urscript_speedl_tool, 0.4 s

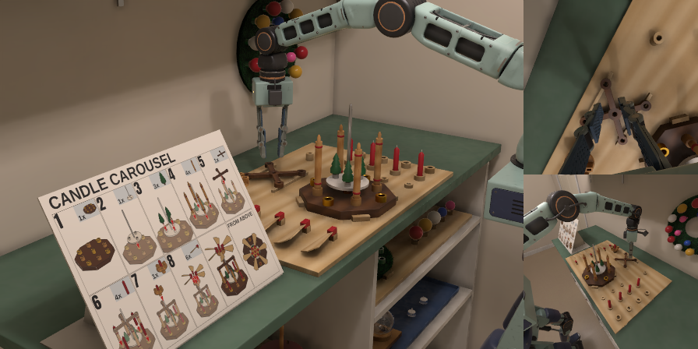R 25 566 1712, 0 100 0, 99 0 15, 32. Base. Camera 649, 0 35 94, 100 0 0

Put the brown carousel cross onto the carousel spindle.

speedl(in_tool([0.003, -0.002, 0.090, 0.00, 0.00, 0.00]), a=5)
rq_move(195)
set_base([0.000, 0.000, 0.000])
